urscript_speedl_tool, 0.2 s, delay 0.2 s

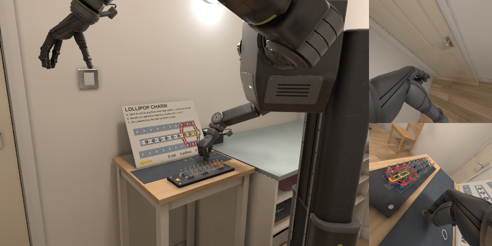R 108 449 1150, 0 100 0, -81 0 -58, 0, tips 13 36 104, 14 44 106, 6 37 56, -8 35 51, -18 34 46. L -281 5 636, 0 100 0, 100 0 -8, 81, tips 13 10 103, 18 -89 104, 3 -89 105, -11 -90 102, -24 -88 86. Base. Camera 466, 0 23 97, 100 -1 0

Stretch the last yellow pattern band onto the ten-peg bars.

speedl(in_tool([0.000, 0.000, 0.000, 0.00, 0.00, 0.00]), a=5) # right
rq_move(255) # right
set_thumb([0.000, -0.038, 0.008]) # right
set_index([-0.007, 0.037, 0.008]) # right
set_middle([0.000, 0.000, 0.014]) # right
set_ring([0.000, -0.003, 0.007]) # right
set_little([0.000, 0.000, 0.000]) # right
speedl(in_tool([0.000, 0.000, 0.000, 0.00, 0.00, 0.00]), a=5) # left
rq_move(0) # left
set_thumb([0.000, 0.000, 0.000]) # left
set_index([0.000, 0.000, 0.000]) # left
set_middle([0.000, 0.000, 0.000]) # left
set_ring([0.000, 0.000, 0.000]) # left
set_little([0.000, 0.000, 0.000]) # left
set_base([0.000, 0.000, 0.00])
